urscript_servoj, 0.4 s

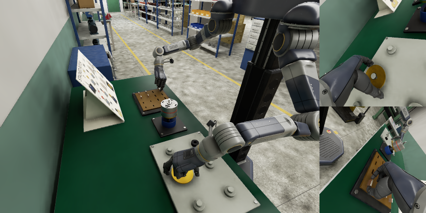R joints 87 58 -97 89 97 -70 -99, 405 -308 27, 24 1 -97, -1 100 0, 15, tips 15 26 124, 15 68 126, 6 43 74, -10 40 66, -21 39 59. L joints 65 48 -75 76 62 -58 -28, 547 309 21, -1 0 -100, -88 48 1, 92, tips 15 6 125, 24 -100 126, 6 -100 125, -10 -40 66, -21 -39 60. Torso joints 605. Base. Camera 745 612 564, -28 -77 -58, -94 35 -1
servoj([1.5239, 1.0194, -1.6962, 1.5475, 1.6891, -1.2301, -1.7241]) # right
rq_move(216) # right
set_thumb([0.015, 0.026, 0.124]) # right
set_index([0.015, 0.068, 0.126]) # right
set_middle([0.006, 0.043, 0.074]) # right
set_ring([-0.010, 0.040, 0.066]) # right
set_little([-0.021, 0.039, 0.059]) # right
servoj([1.1260, 0.8391, -1.3055, 1.3255, 1.0862, -1.0172, -0.4881]) # left
rq_move(12) # left
set_thumb([0.015, 0.006, 0.125]) # left
set_index([0.024, -0.100, 0.126]) # left
set_middle([0.006, -0.100, 0.125]) # left
set_ring([-0.010, -0.040, 0.066]) # left
set_little([-0.021, -0.039, 0.060]) # left
set_torso([0.605])
set_base([0.000, 0.000, 0.0000])

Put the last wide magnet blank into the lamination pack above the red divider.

servoj([1.5234, 1.0108, -1.7016, 1.5392, 1.6830, -1.2246, -1.7325]) # right
rq_move(255) # right
set_thumb([0.015, 0.034, 0.123]) # right
set_index([0.016, 0.057, 0.124]) # right
set_middle([0.006, 0.044, 0.074]) # right
set_ring([-0.010, 0.040, 0.065]) # right
set_little([-0.022, 0.040, 0.058]) # right
set_index([0.024, -0.099, 0.126]) # left
set_middle([0.006, -0.101, 0.125]) # left
set_little([-0.022, -0.039, 0.059]) # left
